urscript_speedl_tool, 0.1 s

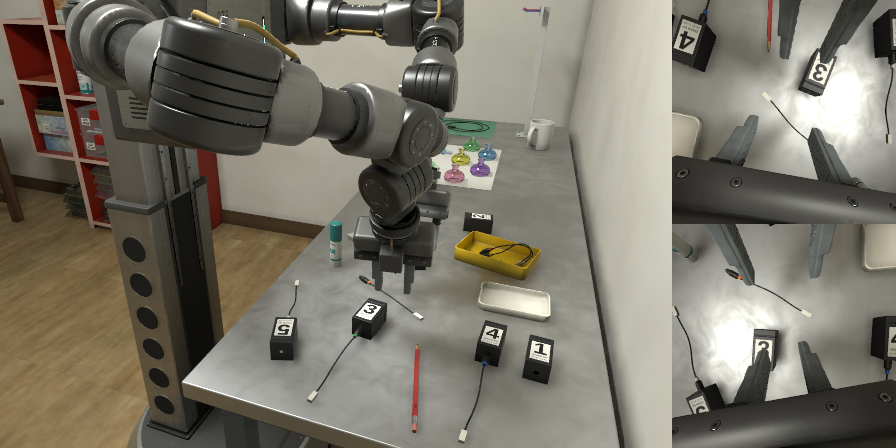R 90 417 667, 7 94 32, 98 0 -21, 34. L 127 418 756, -12 94 -32, -94 0 34, 60. Base. Camera 512, 0 43 90, 100 0 0

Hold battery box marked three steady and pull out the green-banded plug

speedl(in_tool([0.000, 0.000, 0.000, 0.00, 0.00, 0.00]), a=5) # right
rq_move(176) # right
speedl(in_tool([0.000, 0.000, 0.000, 0.00, 0.00, 0.00]), a=5) # left
rq_move(117) # left
set_base([-0.046, 0.001, -0.39])
